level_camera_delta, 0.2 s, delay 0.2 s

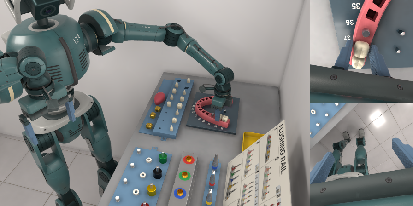R -295 553 606, 0 100 0, -67 0 -75, 110. L 261 870 1010, 0 100 0, 52 0 86, 33. Base. Camera 923, -2 62 79, 100 3 0

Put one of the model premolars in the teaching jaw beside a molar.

R500500500 L495476503500503500500
